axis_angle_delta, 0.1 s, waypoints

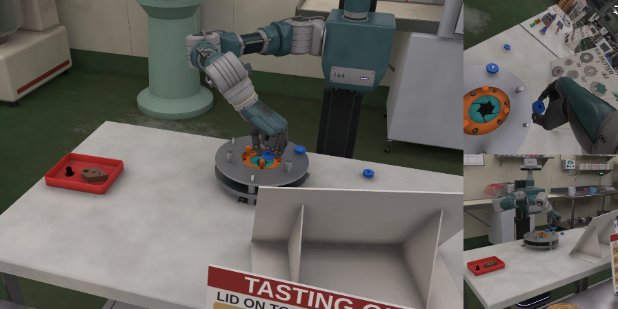R 581 -147 147, 0 0 -100, 3 100 0, 16, tips 15 25 124, 15 67 125, 7 45 63, -10 43 56, -22 42 51. Base. Camera 1509 13 718, -82 -22 -52, -27 96 2

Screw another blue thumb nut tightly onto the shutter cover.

position: 1.3 -2.7 -1.5; rotation: -0.14 0.01 0.99 3.5; gripper: 0.0; thumb: 0.1 1.4 -0.4; index: 0.2 -1.4 -0.3; middle: 0.0 0.0 0.0; ring: 0.0 0.0 0.0; little: 0.1 -0.1 0.1
base: 0.0 0.0 0.0
